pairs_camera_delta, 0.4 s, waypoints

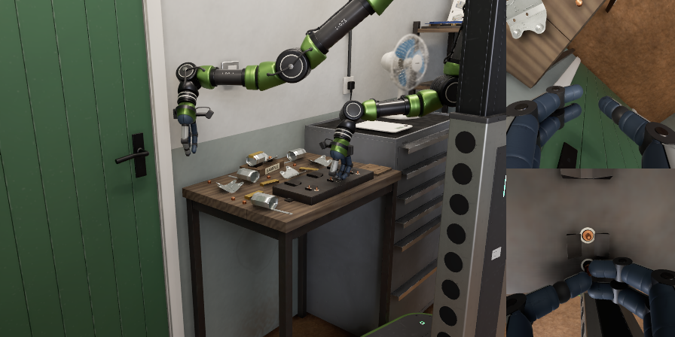R 305 38 1706, 6 92 38, 63 -33 70, 0, tips 0 -8 129, 12 7 131, -12 4 130. L -207 -61 1571, 3 96 28, -11 28 -95, 17, tips 0 17 146, 12 -17 147, -12 -17 147. Base. Camera 558, -2 -96 -28

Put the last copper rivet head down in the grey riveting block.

R: position x=+0 y=+5 z=+1 thumb thumb_x=+0 thumb_y=+1 thumb_z=-1 index index_x=+0 index_y=-3 index_z=-1 middle middle_x=+0 middle_y=+0 middle_z=+0 | L: position x=+0 y=+0 z=+0 grip=+1 thumb thumb_x=+0 thumb_y=+0 thumb_z=+0 index index_x=+0 index_y=-1 index_z=+0 middle middle_x=+0 middle_y=-1 middle_z=+0 | base forward=+0 left=+0 turn_left=+0.0
